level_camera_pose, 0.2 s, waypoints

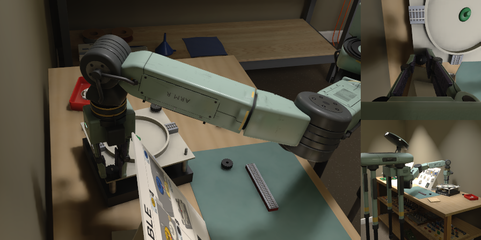R -94 599 577, 0 100 0, 92 0 40, 24. Base. Camera 703, 5 63 78, 100 -7 0
R477650394500600500592500540024 B500500500

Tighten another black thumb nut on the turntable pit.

R477649394500600500600500491000
